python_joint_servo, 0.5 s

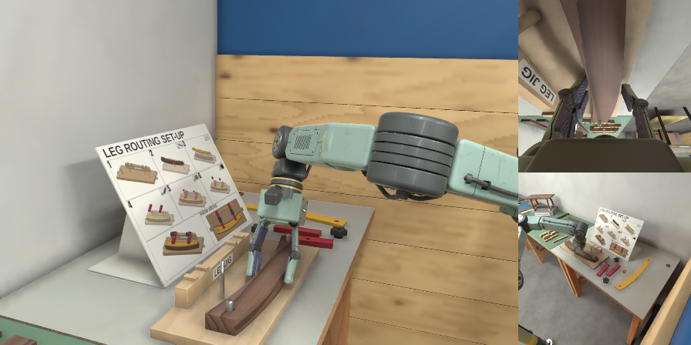R joints -39 107 94 112 -89 -103 36, 693 -27 48, 12 44 -89, -96 28 0, 56. Torso joints 618. Base. Camera 655 761 424, 8 -97 -23, -100 -9 2
arm.servo_j([-0.689, 1.864, 1.634, 1.962, -1.552, -1.793, 0.620])
arm.gripper.move(0.056)
torso.move(0.618)
base.move(0.000, 0.000, 0.000)

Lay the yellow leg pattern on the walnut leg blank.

arm.servo_j([-0.704, 1.903, 1.535, 1.942, -1.617, -1.835, 0.609])
